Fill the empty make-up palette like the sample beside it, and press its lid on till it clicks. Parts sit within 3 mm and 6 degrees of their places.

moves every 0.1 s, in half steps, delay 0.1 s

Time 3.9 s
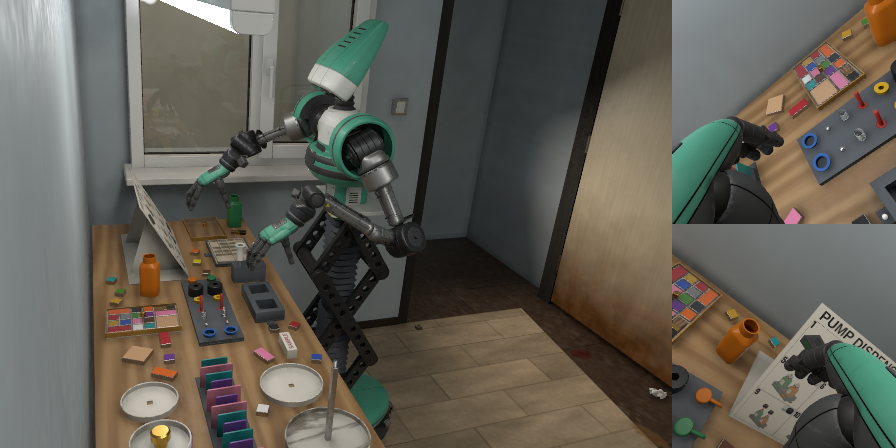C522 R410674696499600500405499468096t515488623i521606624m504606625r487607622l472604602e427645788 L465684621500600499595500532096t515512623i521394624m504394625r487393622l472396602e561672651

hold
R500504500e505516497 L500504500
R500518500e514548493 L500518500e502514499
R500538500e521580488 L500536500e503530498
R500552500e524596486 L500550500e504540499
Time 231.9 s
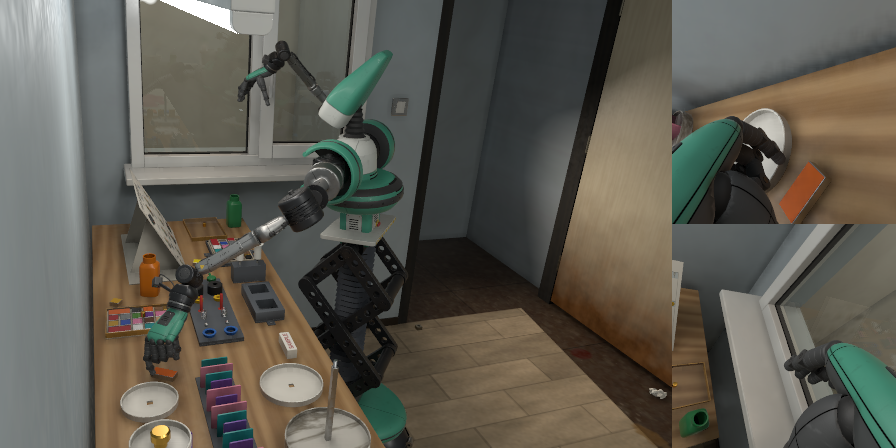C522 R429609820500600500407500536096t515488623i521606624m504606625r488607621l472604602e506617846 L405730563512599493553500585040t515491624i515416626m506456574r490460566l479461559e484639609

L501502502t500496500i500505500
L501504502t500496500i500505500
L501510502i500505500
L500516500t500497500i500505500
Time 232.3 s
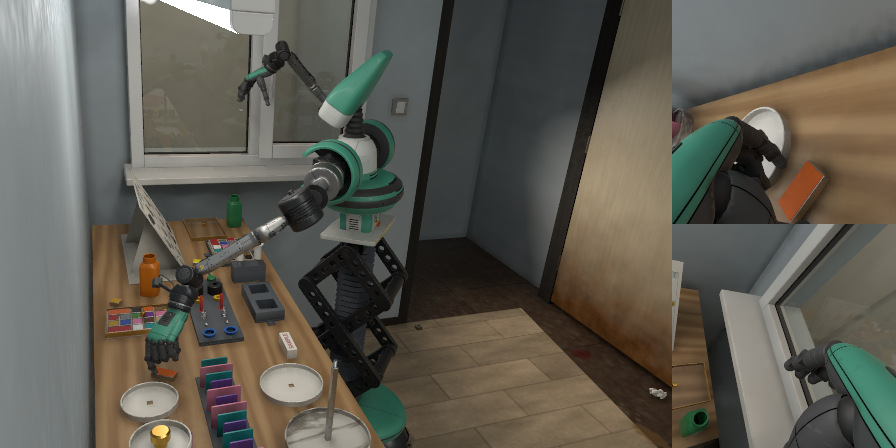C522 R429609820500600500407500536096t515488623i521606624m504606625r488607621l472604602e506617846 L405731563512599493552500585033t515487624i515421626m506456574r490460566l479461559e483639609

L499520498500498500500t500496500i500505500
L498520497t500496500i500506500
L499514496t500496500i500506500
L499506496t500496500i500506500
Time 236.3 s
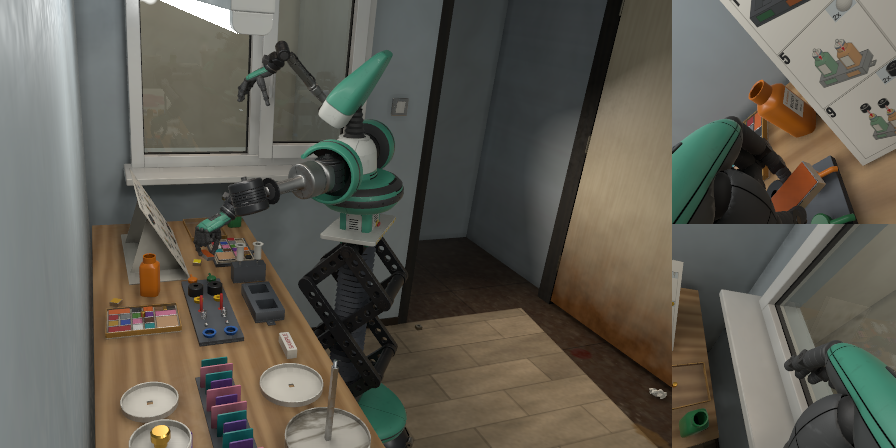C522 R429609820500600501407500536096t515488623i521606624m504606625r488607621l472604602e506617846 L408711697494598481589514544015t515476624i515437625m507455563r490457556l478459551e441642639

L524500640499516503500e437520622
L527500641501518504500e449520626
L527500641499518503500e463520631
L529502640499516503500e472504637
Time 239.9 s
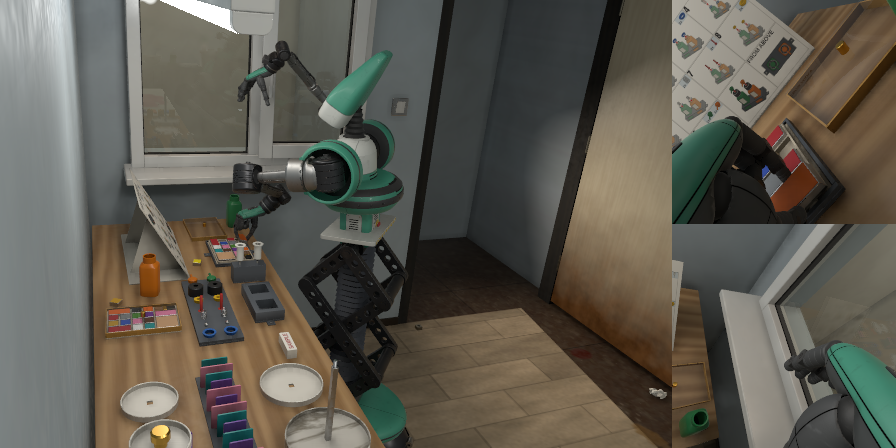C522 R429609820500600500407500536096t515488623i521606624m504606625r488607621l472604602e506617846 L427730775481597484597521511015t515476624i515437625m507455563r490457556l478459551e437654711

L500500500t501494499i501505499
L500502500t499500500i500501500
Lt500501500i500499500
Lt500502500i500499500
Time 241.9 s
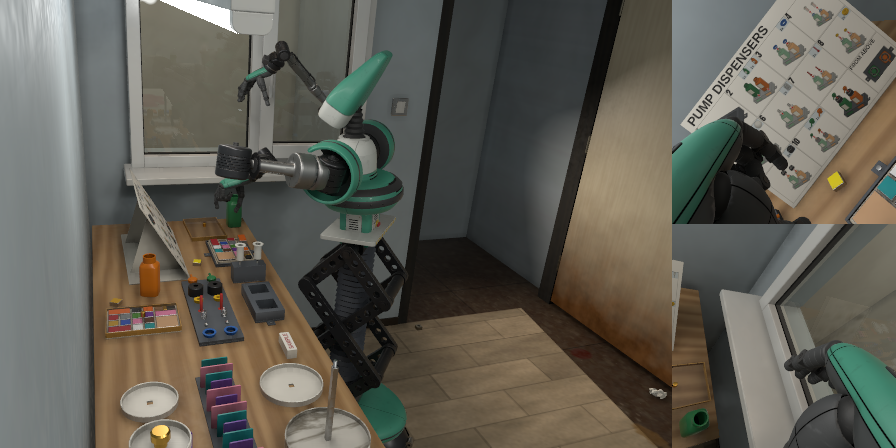C522 R429609820500600500407500536096t515488623i521606624m504606625r488607621l472604602e506617846 L416684725487599492599514501032t515486624i515422626m507456574r490460566l478460559e438624645

L446488370501504494500
L437492371504504495500
L428498375504506495500
L421502379502506496500
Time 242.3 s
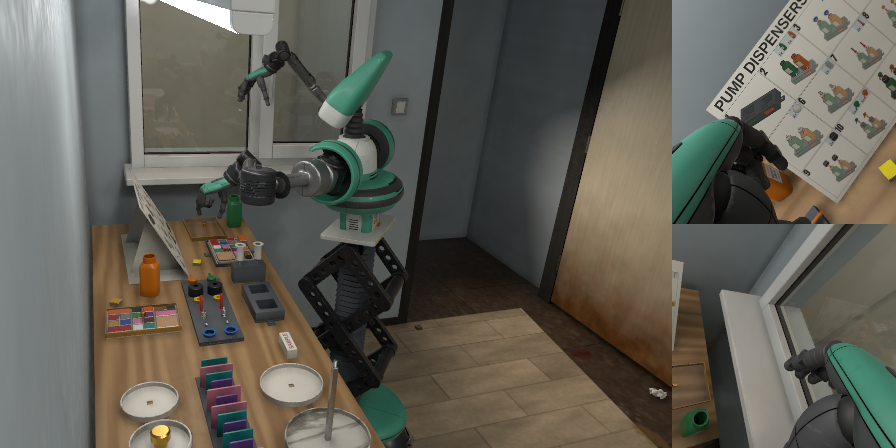C522 R429609820500600500407500536096t515488623i521606624m504606625r488607621l472604602e506617846 L403683699490599494599510498032t515486624i515422626m507456574r490460566l478460559e460632620

L415508384502506496500
L409514390502506496500
L404522396502506496500
L400530401502506496500
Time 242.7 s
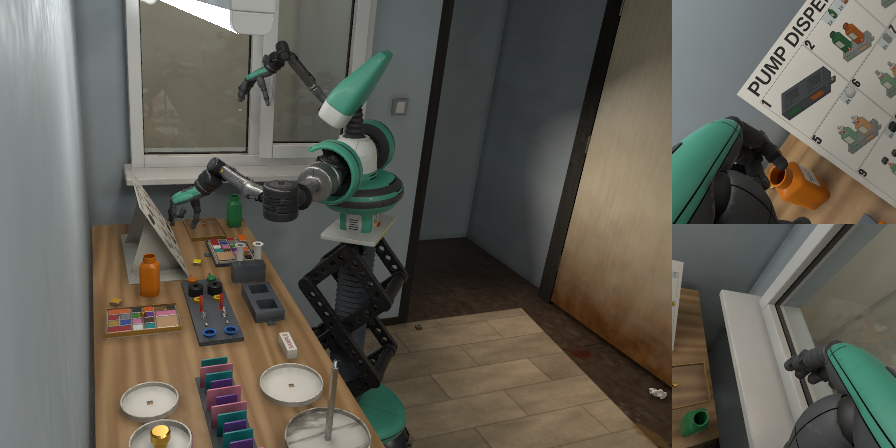C522 R429609820500600500407500536096t515488623i521606624m504606625r488607621l472604602e506617846 L386685677493600496600507493032t515486624i515422626m507456574r490460566l478460559e471636613

L397538408503506498500
L397548415503506498500
L402564422502504496500
L406578428502504496500e439492534
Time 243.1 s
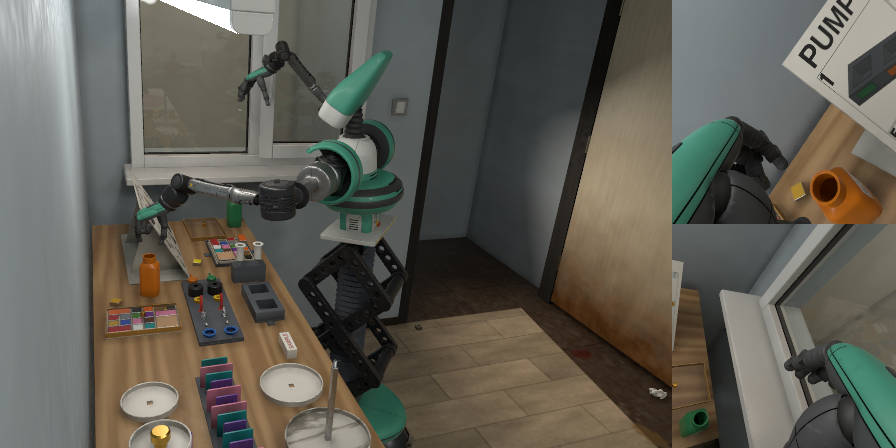C522 R429609820500600500407500536096t515488623i521606624m504606625r488607621l472604602e506617846 L365695659496600499599504490031t515486624i515422626m507456574r490460566l478460559e465636616

L415596439501506497500e432494543
L428606450502506499500
L451612466501506497500
L468604481501504497500
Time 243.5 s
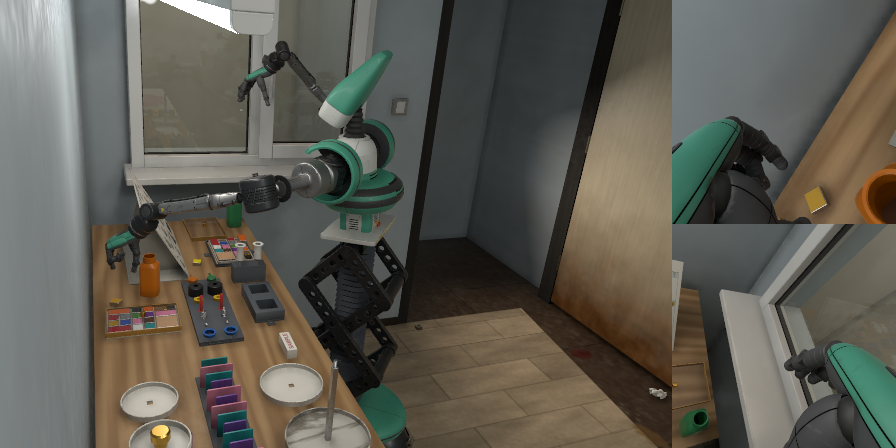C522 R429610820500600500407500536096t515488623i521606624m504606625r488607621l472604602e507617846 L351715648499600500599501486031t515486624i515422626m507456574r490460566l478460559e452637625

L483584492
L493564500502502499500
L498540504
L499526503
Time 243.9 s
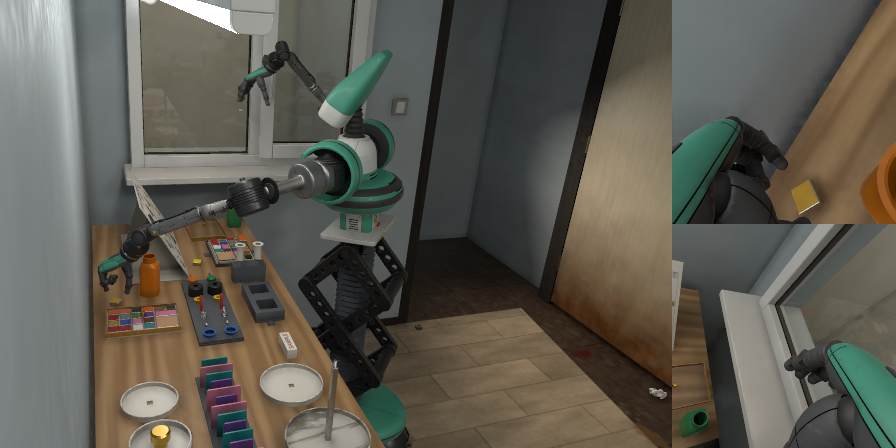C522 R429609820500600500407500536096t515488623i521606624m504606625r488607621l472604602e506617846 L349728647500600501599500484031t515486624i515422626m507456574r490460566l478460559e447642631

hold
L501504502
L501500502
hold
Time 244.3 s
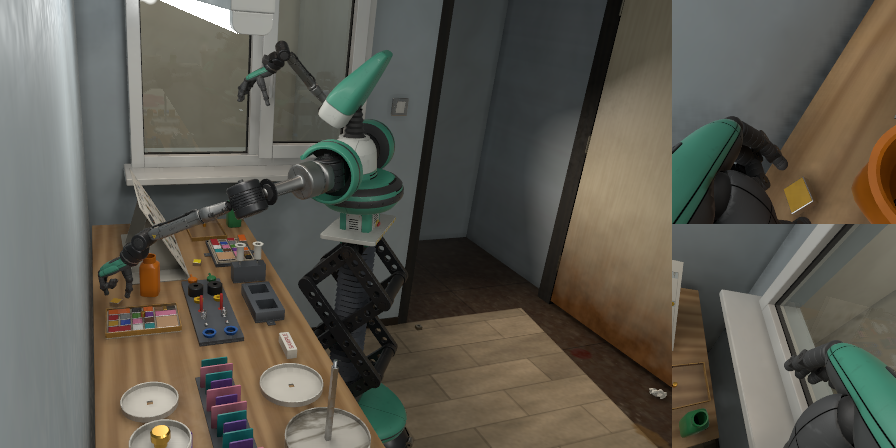C522 R429609820500600500407500536096t515488623i521606624m504606625r488607621l472604602e506617846 L349730647500600501599500484031t515486624i515422626m507456574r490460566l478460559e447643632

hold
L500510500t500495500i500506500
L499520498
L498526497t500495500i500506500
L496520498498498501500t500496500i500506500
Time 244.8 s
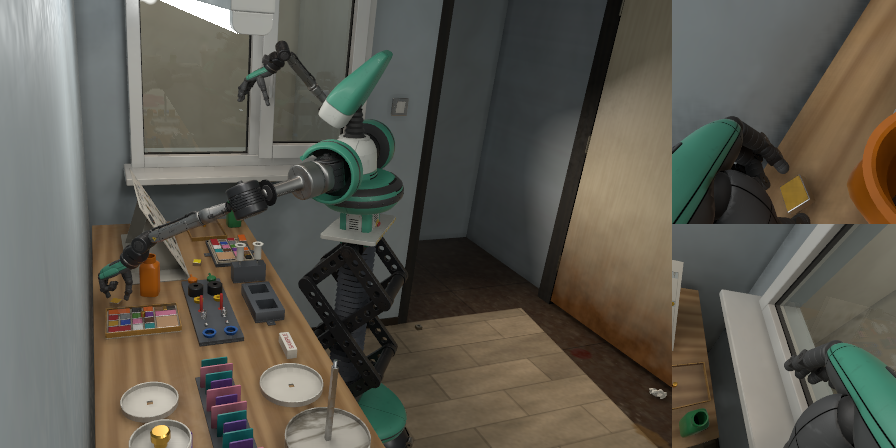C522 R429609820500600500407500536096t515488623i521606624m504606625r488607621l472604602e506617846 L348733647500600501599500484024t516481624i515427626m507456574r490460566l478460559e446645633

L499514498t500496500i500506500
Lt500496500i500506500
Lt500496500i500507500
Lt499495500i500507500
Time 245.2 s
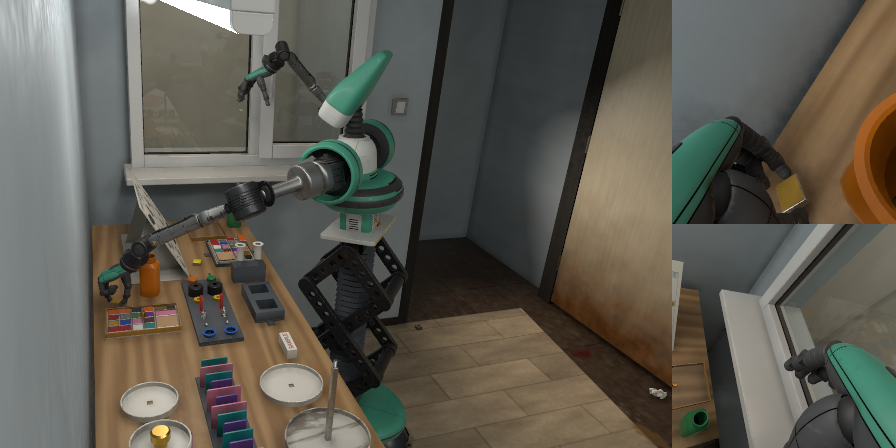C522 R429609820500600500407500536096t515488623i521606624m504606625r488607621l472604602e506617846 L348735647500600500599500485016t516477624i515434626m507456574r490460566l478460559e445646634

Lt499495500i500507500
Lt500497499i501505498
Lt501493498i501508497m500500498r500500498l501500499
Lt501488497i502512496m500500497r500500497l501500497
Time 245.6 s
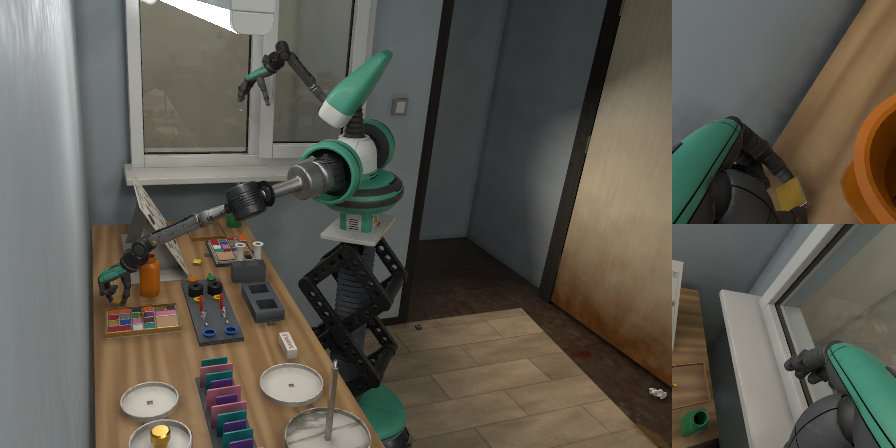C522 R429609820500600500407500536096t515488623i521606624m504606625r488607621l472604602e506617846 L348735647500600500599500485015t515477624i516438626m507456574r490460566l479460559e445646634

Lt501487497m500500497
Lt501487497m500500497r500500497
Lm500500497r500500497l500500498
Lm500500497l500500498
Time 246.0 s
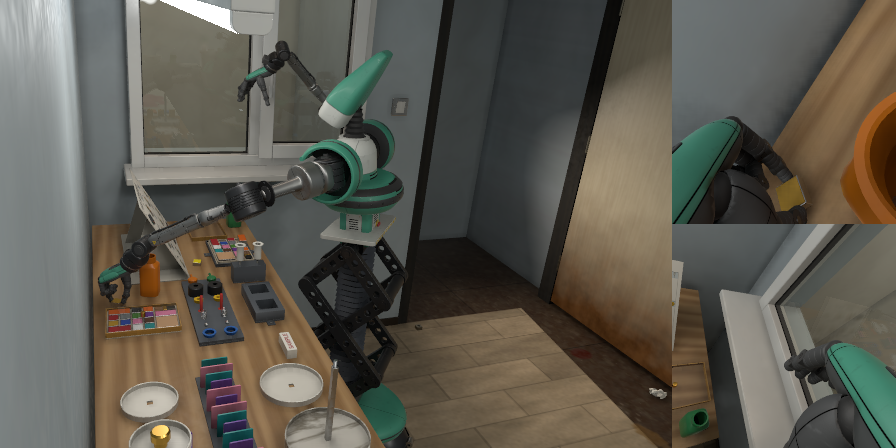C522 R429609820500600500407500536096t515488623i521606624m504606625r488607621l472604602e506617846 L348735647500600500599500485013t515476624i516438626m507456570r490460562l479460556e445646634

Li502512496m500500497r500500497l500499498
L500490500
L500472500499502498500m500500497r500499497l500499498
L502444503501506497500e510470483
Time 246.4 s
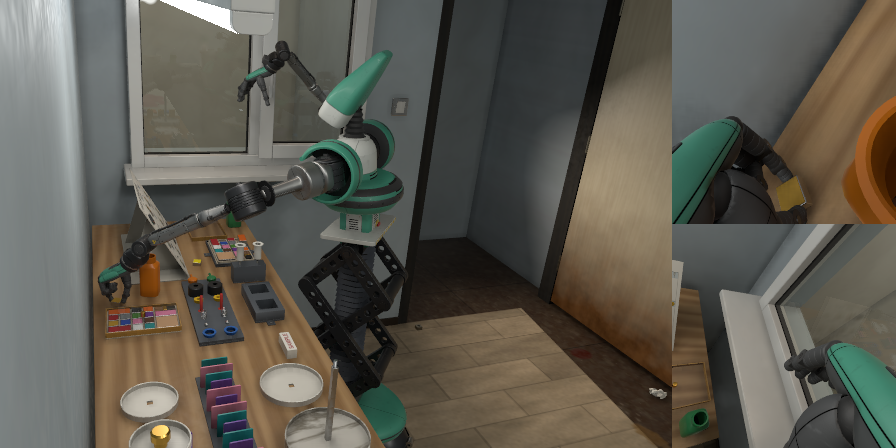C522 R429609820500600500407500536096t515488623i521606624m504606625r488607621l472604602e506617846 L348733647500600500599500485013t515476624i516438626m507456567r490460559l479459553e446645633

L506418506501510497500m500500497l500499498
L512394511501514497500r500499499l500499498
L519376518502518496500
L532368529502520496500m500499499r499499499
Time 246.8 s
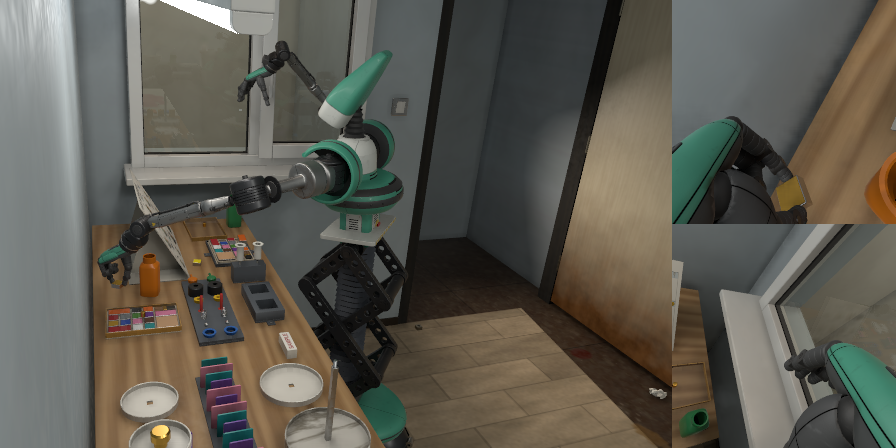C522 R429609820500600500407500536096t515488623i521606624m504606625r488607621l472604602e506617846 L350714649502600500597498476013t515476624i516438626m507456564r490459557l478458551e451637627

L545370538501520494500
L556378551501522494500
L567390561501522494500t502488498r500498499
L578406573501522494500
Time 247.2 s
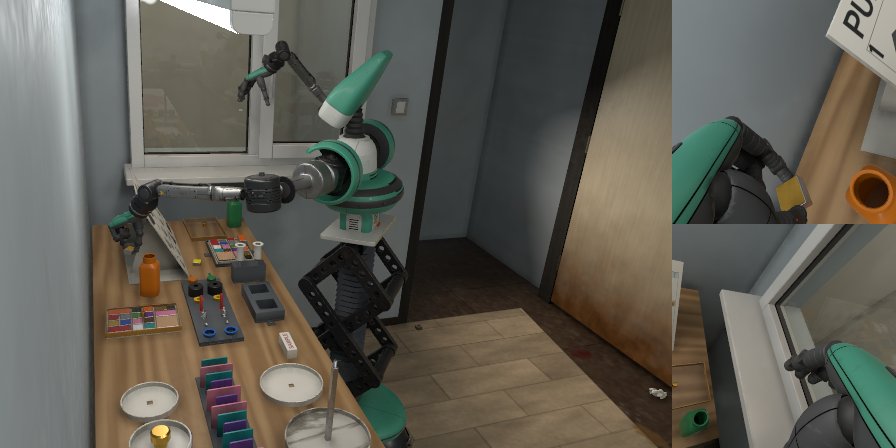C522 R429609820500600500407500536096t515488623i521606624m504606625r488607621l472604602e506617846 L361689658504600500593496462014t515476624i516438626m507455563r490458556l478458551e460634619

L583420581501520494500
L587434591500520493500
L590446598500520493500
L590460606500522493500
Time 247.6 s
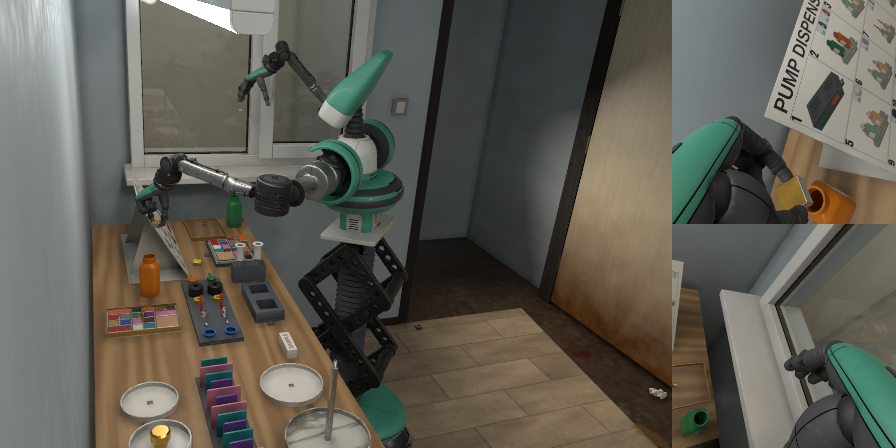C522 R429609820500600500407500536096t515488623i521606624m504606625r488607621l472604602e506617846 L378676675507600499587494450014t516476625i516438625m507455563r490457556l478458551e465633616

L586470611501522494500
L579480618500522493500e477484513
Re504496499 L573488622500522493500e462476526
L564496628500522493500e450470536
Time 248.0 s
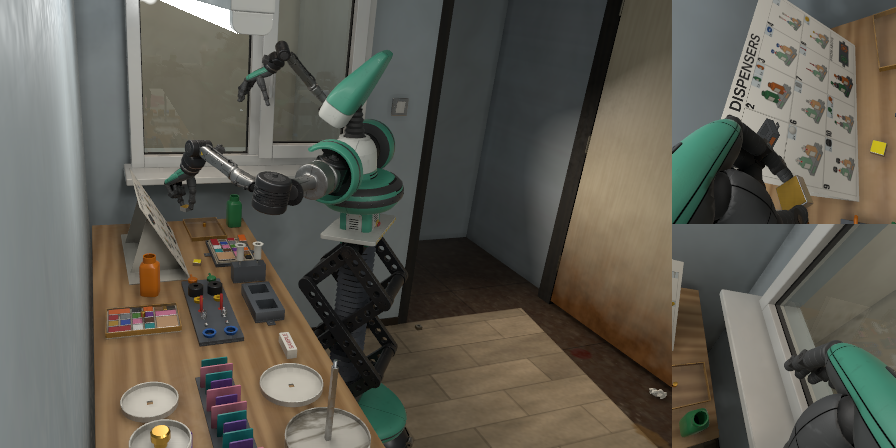C522 R429609820500600501407499536096t515488623i521606624m504606625r488607621l472604602e507617846 L394671698510599497578491438014t516476625i516438625m507455563r490457556l478458551e461631619

L556506631499520496500e439472548
L546510633499520496500e430470561
L537518634499520496500e426470573
L530526634501520494500e425474589
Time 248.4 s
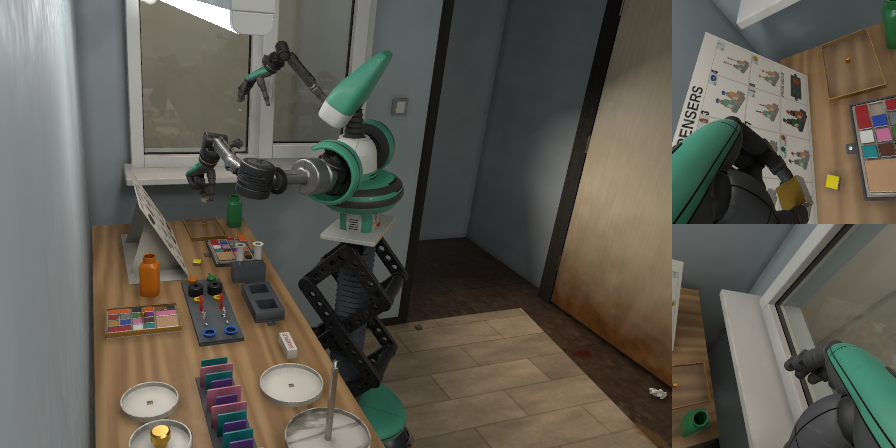C522 R429609820500600501407500536096t515488623i521606624m504606625r488607621l472604602e507617846 L404673724513599495568487428014t516476625i516438625m507455563r490457556l478458551e448625631

L524538633499520496500e427482600
L518550630499520496500e433494605
L511560628501520497500e439504613
L507576618501520497500
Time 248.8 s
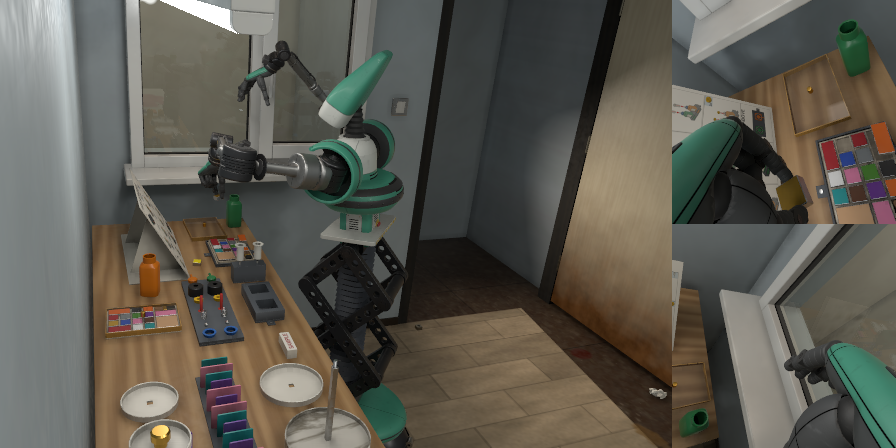C522 R429609820500600501407500536096t515488623i521606624m504606625r488607621l472604602e507617846 L409682750515598491557484419014t516476625i516438625m507455563r490457556l478458551e435622652

L505590608501520497500
L503606590501520497500
L501618574501520497500e480558588
L500622553499518498500e490560572
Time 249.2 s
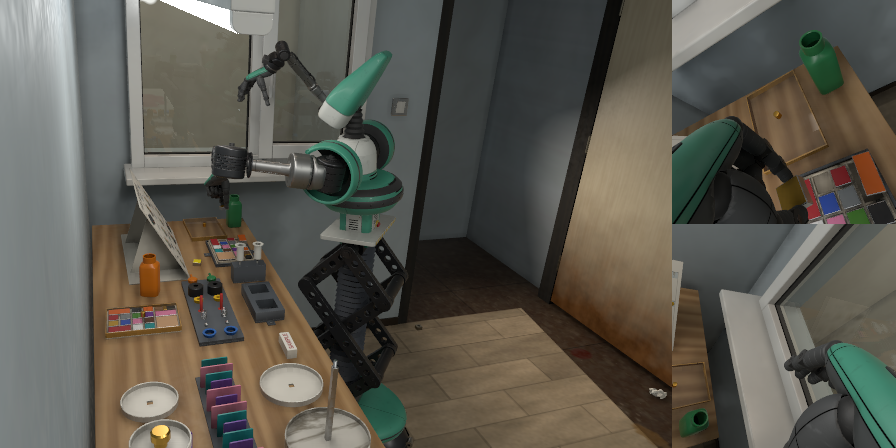C522 R429609820500600501407500536096t515488623i521606624m504606625r488607621l472604602e507617846 L410702769516598488544482412014t516476625i516438625m507455563r490457556l478458551e428631672

L499614534500516500500e496558555
L500596517500514500500e500552536
L499574506502510499500e502542521
L498550501502506499500
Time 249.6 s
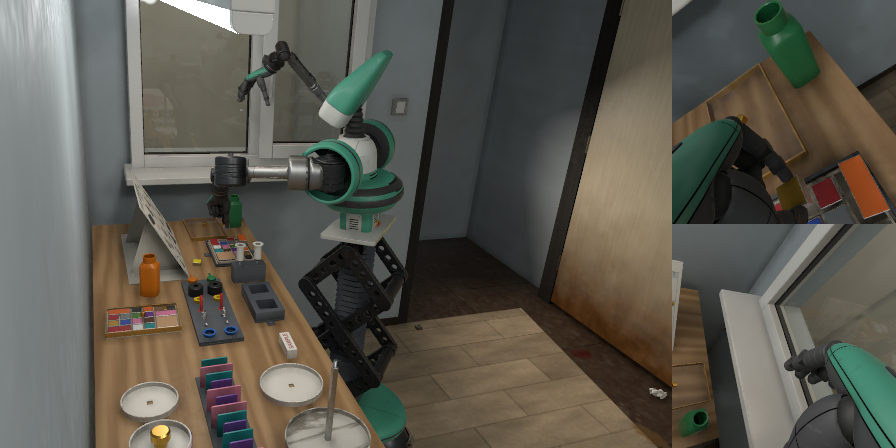C522 R429610820500600500407500536096t515488623i521606624m504606625r488607621l472604602e507617846 L410722774516598485535480408014t516476625i516438625m507455563r490457556l478458551e428641681

L498530501
L500516500
L500506500
hold
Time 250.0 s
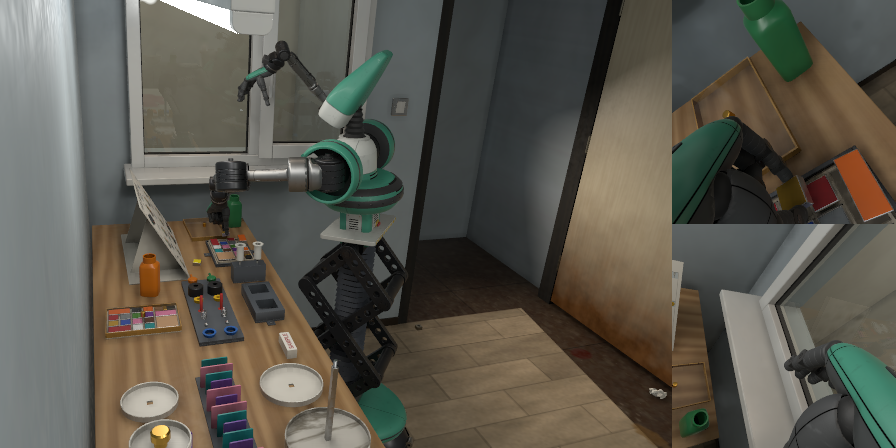C522 R429609820500600500407500536096t515488623i521606624m504606625r488607621l472604602e507617846 L410726774516598486534481408014t516476625i516438625m507455563r490457556l478458551e429644682

hold
hold
L492504491500502500500
L484506484500504500500
L486508486
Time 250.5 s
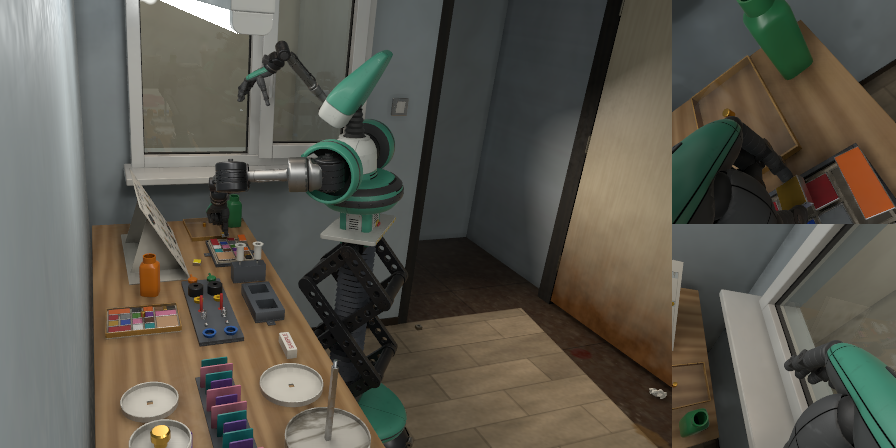C522 R429609820500600500407500536096t515488623i521606624m504606625r488607621l472604602e507617846 L409727773516598485533481408014t516476625i516438625m507455563r490457556l478458551e429645681

L494504494
L502508499
L503510501
L502514499
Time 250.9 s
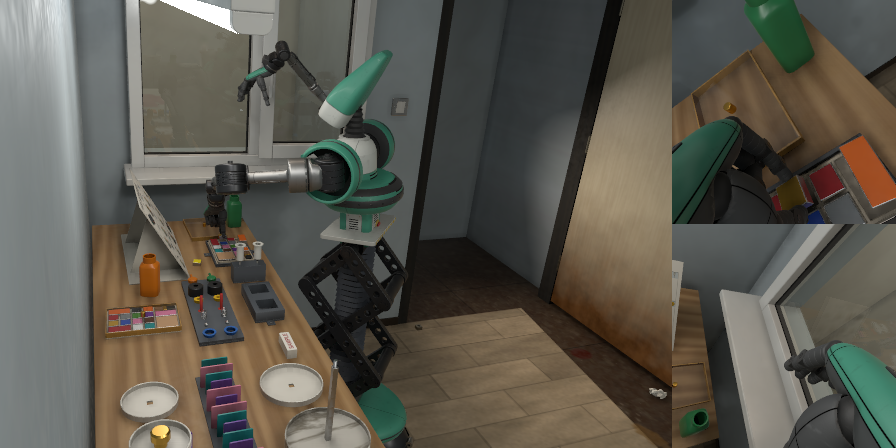C522 R429609820500600500407500536096t515488623i521606624m504606625r488607621l472604602e507617846 L408728772516598485532481407014t516476625i516438625m507455563r490457556l478458551e429646681

L500512500
hold
L498502501
L495500503
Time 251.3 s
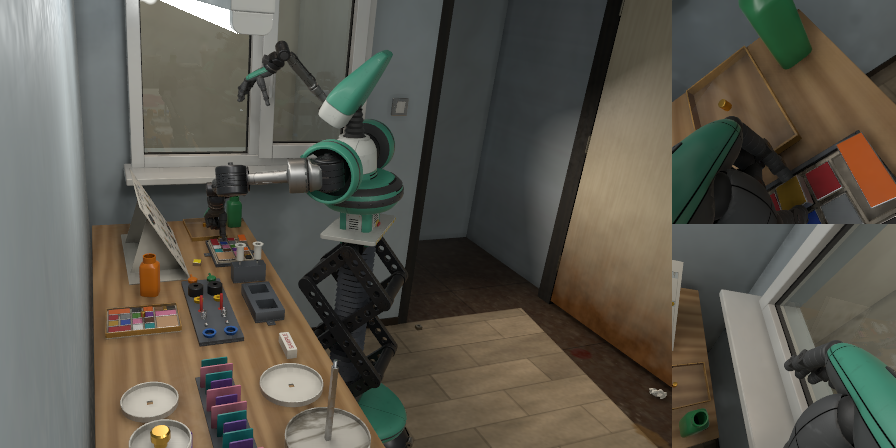C522 R429609820500600500407500536096t515488623i521606624m504606625r488607621l472604602e507617846 L408730772516598485532481407014t516476625i516438625m507455563r490457556l478458551e429647681

L493500504
L495500503t501487497i501511497
hold
L499502498
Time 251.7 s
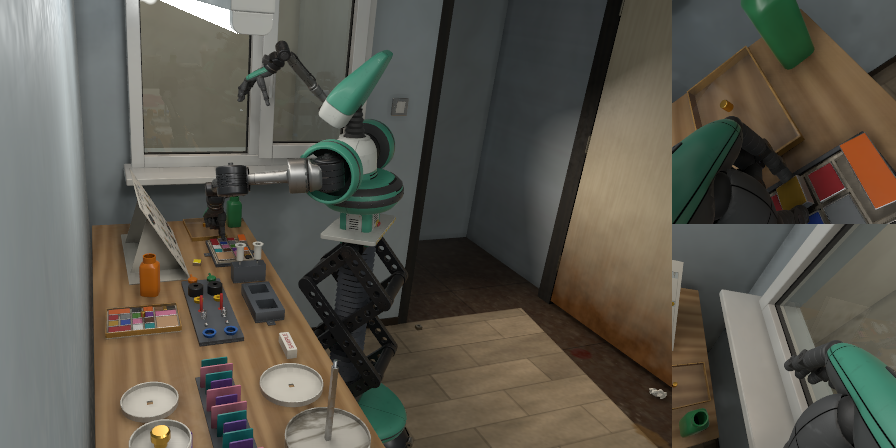C522 R429609820500600500407500536096t515488623i521606624m504606625r488607621l472604602e507617846 L407730773516598485532481407014t517476625i515438625m507455563r490457556l478458551e429647682

L501502497
hold
hold
L500500500
hold
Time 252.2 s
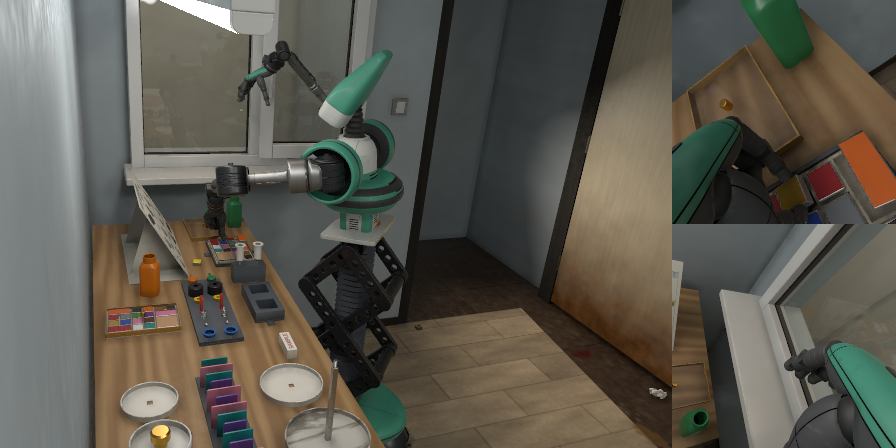C522 R429609820500600500407500536096t515488623i521606624m504606625r488607621l472604602e507617846 L407731772516598485532481407014t517476624i515438626m507455563r490457556l478458551e429647682

hold
Lt500494499i501506499
L500502500t500501500i500501500
Li500499500
Lt500502500i500499500
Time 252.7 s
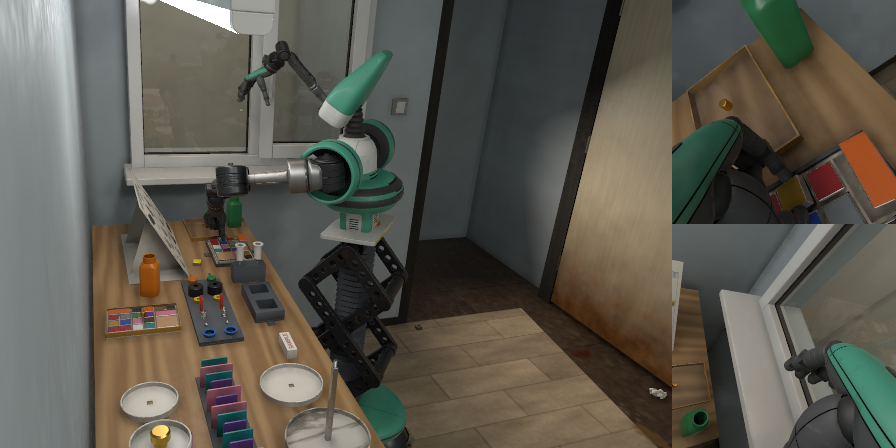C522 R429609820500600500407500536096t515488623i521606624m504606625r488607621l472604602e507617846 L407731772516598485532481407016t517477625i515437626m507455563r490457556l478458551e429647682

L500498500t500502500i500498500
L500492500t500502500i500497500
L500478500t500507500i500489500m500502503r500502504l500501503
L502464499500496500500t499510500i500486500m500502505r500501503
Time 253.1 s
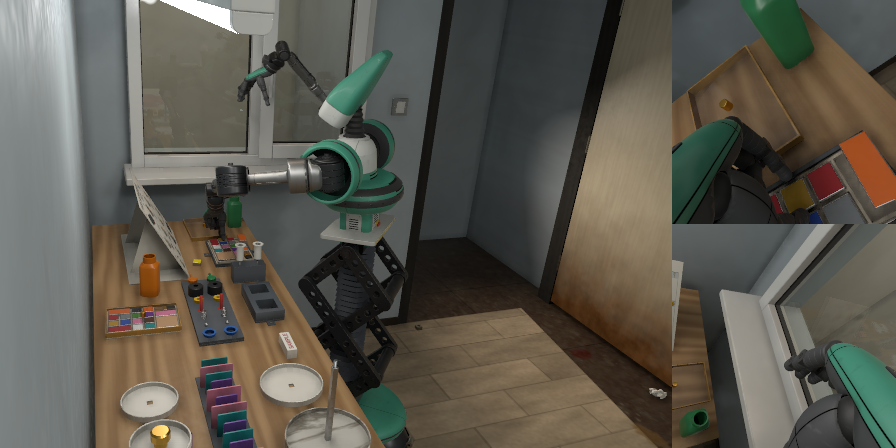C522 R429609820500600500407500536096t515488623i521606624m504606625r488607621l472604602e507617846 L407729772516598485532481407021t516480625i515432626m507455564r490457557l478458551e429647682

L503456498502482503500t499507500i500489499m500500506r500502507l501502506e494462487
L506452498503464505500t499501500m499500506r500501504l500501503e495452482
L509446499504448507500m499500506r500500504l500500503
L513442501503440508500r500500502l500500502
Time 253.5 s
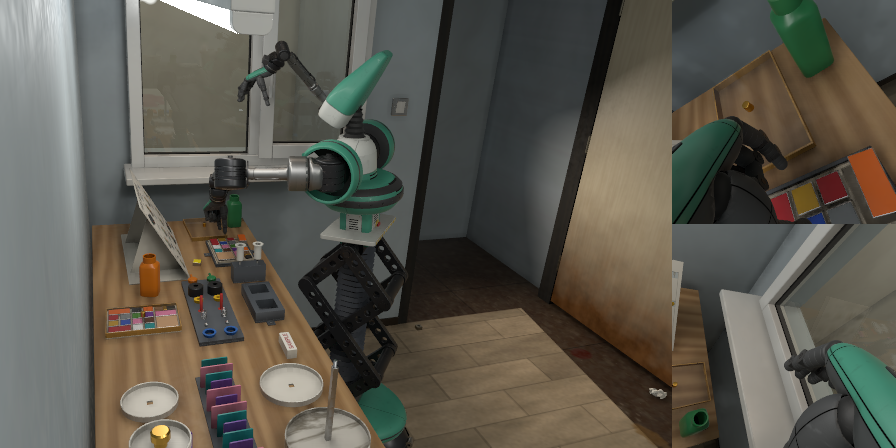C522 R429609820500600500407500536096t515488623i521606624m504606625r488607621l472604602e507617846 L408720772516598491552484416032t515486625i515421625m506457572r490459563l478460556e428638678

L520444501504436509500r500500502
L530450502502436511500m500500501
L541462504501436509500r500500502l501500501
L552478506501436509500r500501501
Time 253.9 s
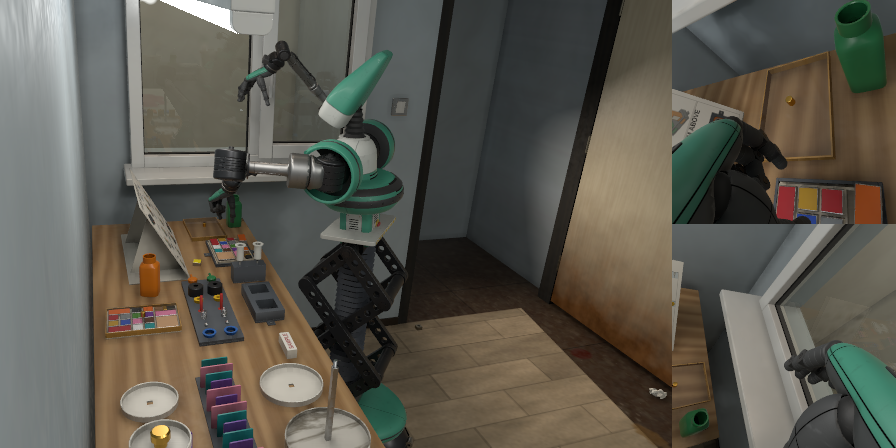C522 R429609820500600500407500536096t515488623i521606624m504606625r488607621l472604602e507617846 L413710773511599499583490445031t515485625i515421625m506457574r490459565l478460558e428633678

L556500508499436510500r500501501e500500558
L554518509498436511500l500501501
L543538507497436509500
L532548505496436508500
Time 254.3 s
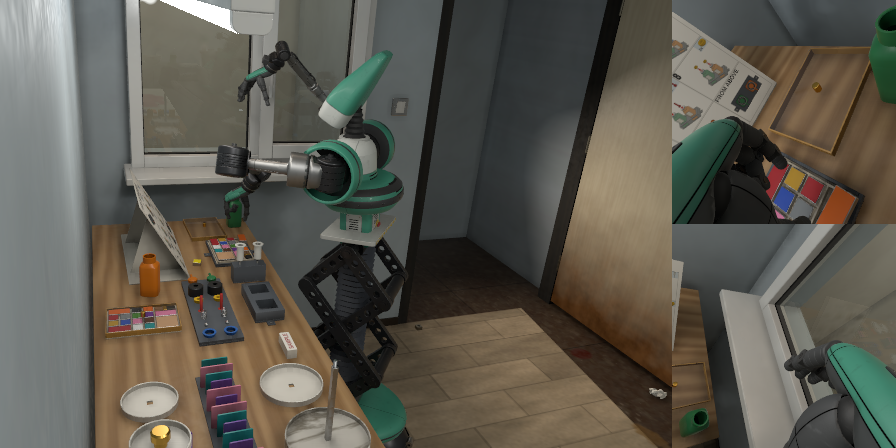C522 R429609820500600500407500536096t515488623i521606624m504606625r488607621l472604602e507617846 L423713774504600503599496486031t515485625i515421625m506457574r490460566l479461559e429635690

L521550503496442508500
L514544503496450508500e518536563
L507536500496462505500
L503526501498474504500
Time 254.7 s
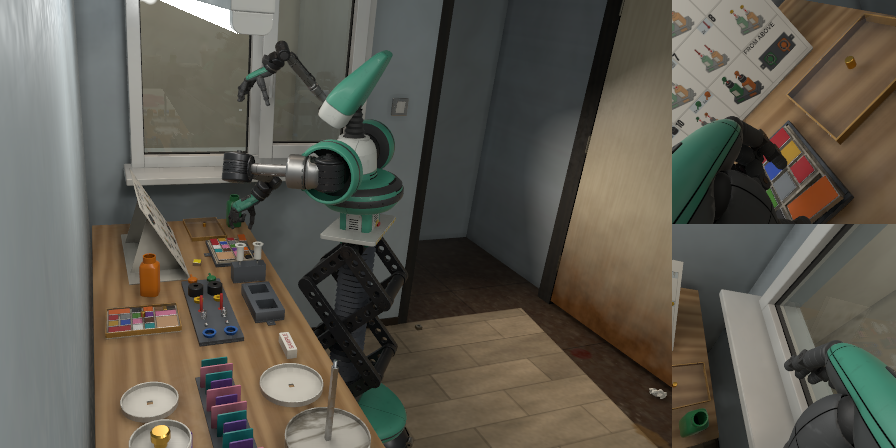C522 R429609820500600501407500536096t515488623i521606624m504606625r488607621l472604602e507617846 L426722775499600501598501521031t515485625i515421625m506457574r490460566l478461560e432643702

L502520499498486501500
L500516500
L502510499500498500500
hold
